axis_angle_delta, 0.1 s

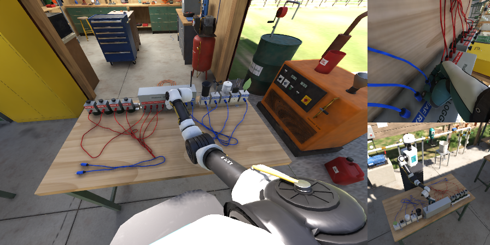R 711 -223 57, 64 -41 -65, 23 91 -34, 2, tips 21 34 107, 19 58 107, 6 45 63, -10 43 56, -22 42 51. Base. Head -22 48. Camera 67 -30 635, 61 -25 -75, -37 -93 0

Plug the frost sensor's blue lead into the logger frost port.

position: 0.4 -0.4 0.2; rotation: -0.49 -0.77 -0.41 0.6; gripper: 0.0; thumb: -0.1 2.5 -1.6; index: 0.5 -2.3 -1.5; middle: 0.0 0.0 0.0; ring: 0.0 0.0 0.0; little: 0.0 0.0 0.0
base: 0.0 0.0 0.0
